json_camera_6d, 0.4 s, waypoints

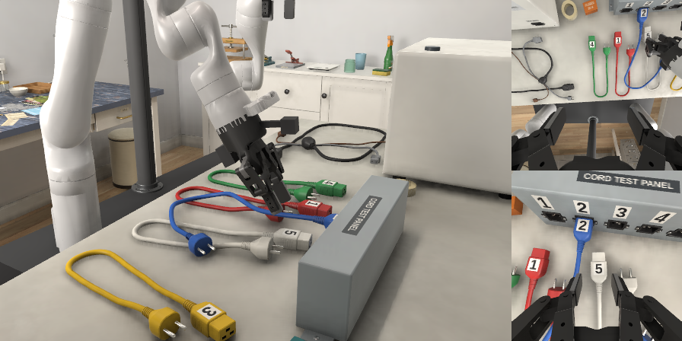R 35 43 826, 47 87 14, -33 32 -89, 44. L 47 -318 979, -1 94 34, -52 29 -80, 85. Camera 414, 1 -94 -34
{"right": {"position": [0.035, 0.043, 0.826], "rotation": [0.817, -0.372, -0.440, -0.331, 0.323, -0.887], "gripper": 0.044}, "left": {"position": [0.047, -0.318, 0.979], "rotation": [0.855, 0.184, -0.484, -0.518, 0.291, -0.804], "gripper": 0.085}}

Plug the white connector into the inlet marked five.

{"right": {"position": [0.025, 0.051, 0.827], "rotation": [0.820, -0.369, -0.438, -0.329, 0.322, -0.888], "gripper": 0.044}, "left": {"position": [0.047, -0.318, 0.979], "rotation": [0.855, 0.183, -0.485, -0.518, 0.292, -0.804], "gripper": 0.085}}
